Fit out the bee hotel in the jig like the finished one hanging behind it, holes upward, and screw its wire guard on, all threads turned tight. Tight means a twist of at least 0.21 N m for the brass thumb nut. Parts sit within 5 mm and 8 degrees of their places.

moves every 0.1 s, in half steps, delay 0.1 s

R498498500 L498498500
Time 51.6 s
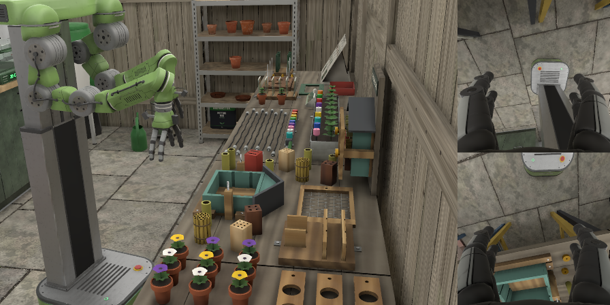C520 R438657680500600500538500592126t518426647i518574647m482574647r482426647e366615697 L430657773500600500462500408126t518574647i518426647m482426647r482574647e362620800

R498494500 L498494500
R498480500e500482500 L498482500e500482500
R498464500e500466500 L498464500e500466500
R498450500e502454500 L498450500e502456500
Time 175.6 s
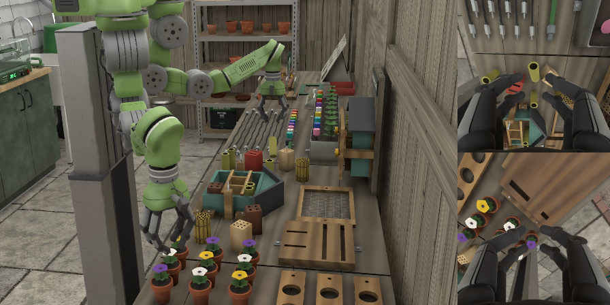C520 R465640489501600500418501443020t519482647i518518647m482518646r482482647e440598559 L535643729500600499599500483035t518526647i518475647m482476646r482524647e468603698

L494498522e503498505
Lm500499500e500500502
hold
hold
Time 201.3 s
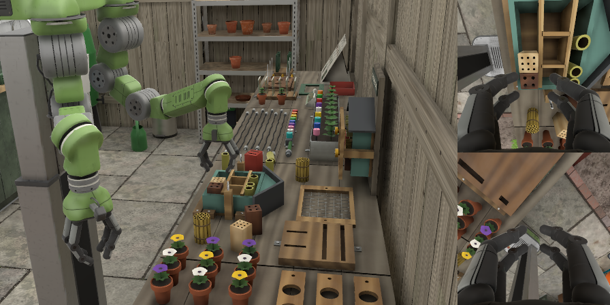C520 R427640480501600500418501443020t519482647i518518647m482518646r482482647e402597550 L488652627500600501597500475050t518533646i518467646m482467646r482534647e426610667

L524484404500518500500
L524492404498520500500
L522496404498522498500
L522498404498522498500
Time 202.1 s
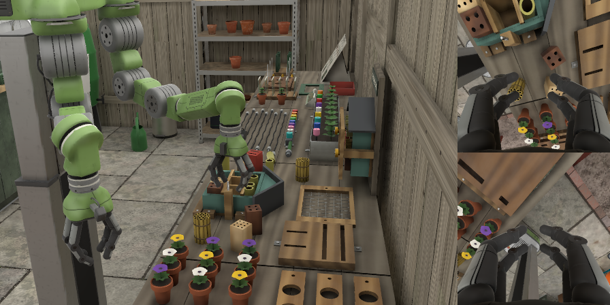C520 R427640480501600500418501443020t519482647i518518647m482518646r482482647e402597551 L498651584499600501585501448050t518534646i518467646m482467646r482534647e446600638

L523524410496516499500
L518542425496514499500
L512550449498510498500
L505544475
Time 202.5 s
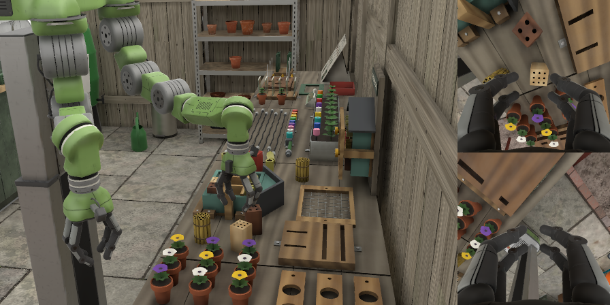C520 R427640480501600500418501443020t519482647i518518647m482518646r482482647e402597551 L503659567499600502579502439050t518534646i518467646m482467646r482534647e453593626

L503530493495502497500
hold
L499502504
hold
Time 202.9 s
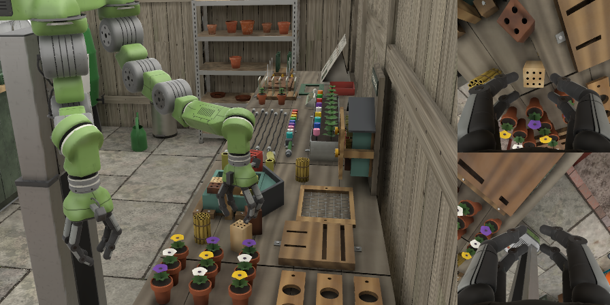C520 R427640480501600500418501443020t519482647i518518647m482518646r482482647e402597551 L503662566500600500579500438050t518534646i518467646m482467646r482534647e453594625

hold
hold
hold
L499498504
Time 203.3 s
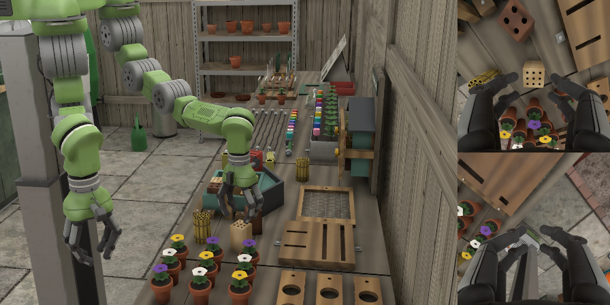C520 R427640480501600501418501443020t519482647i518518647m482518646r482482647e402597551 L503663566500600500579500438050t518534646i518467646m482467646r482534647e453594625

L499498506
hold
hold
hold
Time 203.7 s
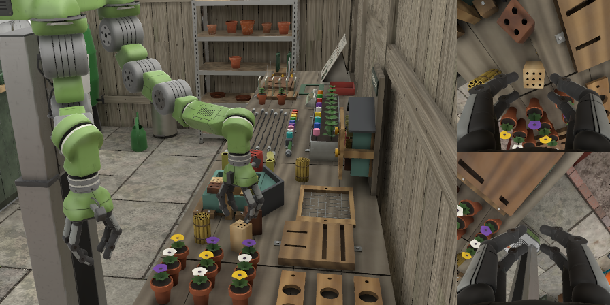C520 R427640480501600500418501443020t519482647i518518647m482518646r482482647e402597551 L503663566500600500579500438050t518534646i518467646m482467646r482534647e453595625

L498506502t500504500i500495500m500496500r500504499
L496516503
L497528505r500503500
L499534504
L498530502500500500500
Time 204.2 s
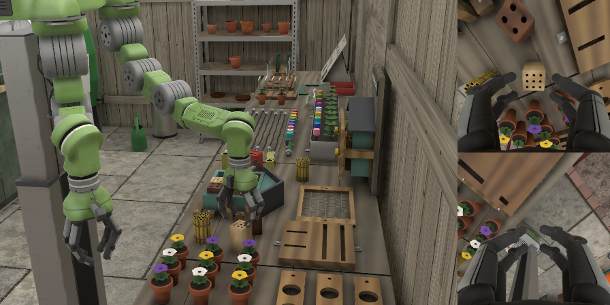C520 R427640480501600500418501443020t519482647i518518647m482518646r482482647e402597551 L503669566500600500579500438059t518537646i518463646m482463646r482537647e454596625

L498520502
L498508502
L497502505
hold
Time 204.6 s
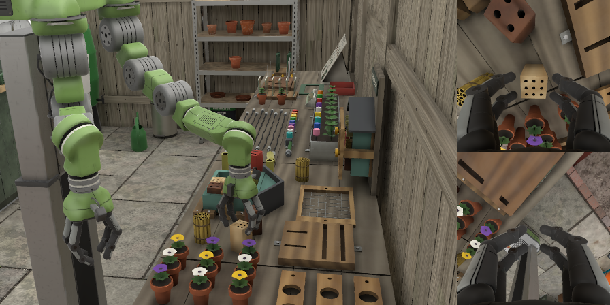C520 R427640480501600501418501443020t519482647i518518647m482518646r482482647e402597551 L503671566500600500579500438059t518537646i518463646m482463646r482537647e454596625

hold
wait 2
Lt500495500i500505500m500505500r500494500
Lt500489500i500511500m500511500r500489500
Lt500488500i500512500m500512500r500488500
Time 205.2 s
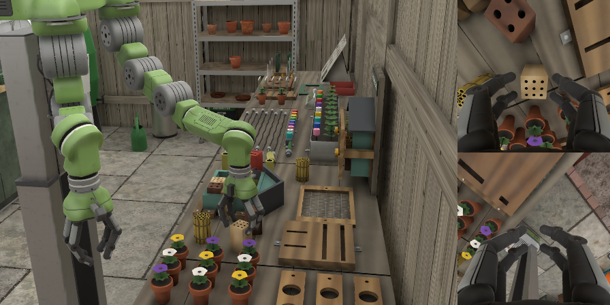C520 R427640480501600501418501443020t519482647i518518647m482518646r482482647e402597551 L503672566500600500579500438054t518535646i518465646m482465646r482534647e454596625

Lt500499500i500502500m500502500r500497500
Lt500496499i500506498m500507498r500493498
Lt500491498i500513497m500513497r500486496
Lt500489497i500516496m500517496r500483495
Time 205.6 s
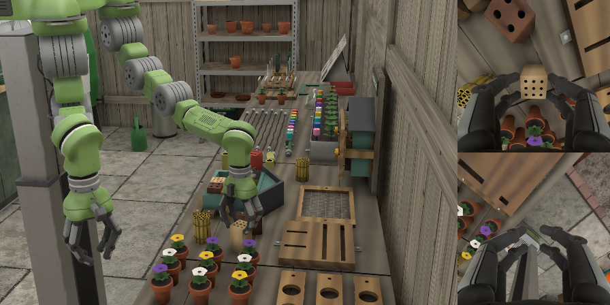C520 R427640480501600501418501443020t519482647i518518647m482518646r482482647e402597551 L503672566500600500579500438040t518528646i518471646m482472646r482528646e454596625

Lm500516496
L498490502
L498476502
L496452503500498500500
L496424503500496500500
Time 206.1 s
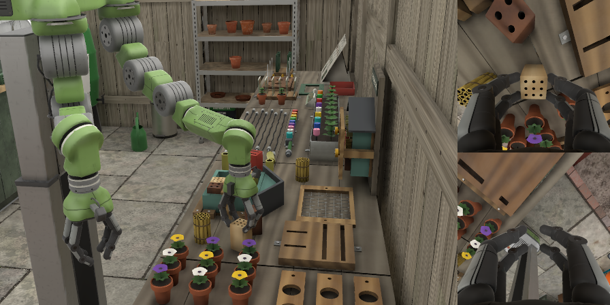C520 R427640480501600501418501443020t519482647i518518647m482518646r482482647e402597551 L503669566500600500579500439040t518528646i518472646m482472646r482528646e453595625

L496404509500492500500
L495396515500490500500
L492400532500488500500
L490406551500488502500
